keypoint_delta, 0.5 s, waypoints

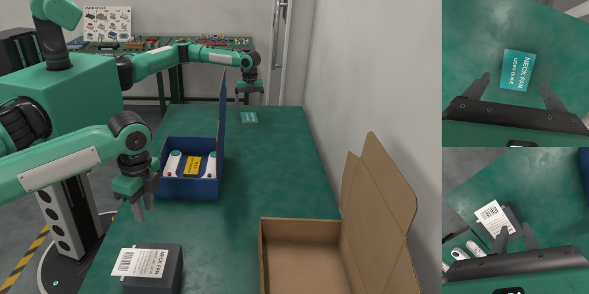R -183 514 548, 0 100 0, 39 0 92, 28. L 122 620 1360, 0 100 0, 100 0 6, 97. Base. Camera 687, -1 53 85, 100 1 0

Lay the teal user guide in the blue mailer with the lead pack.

R500500500 L501546498493501499507501500 B500500500
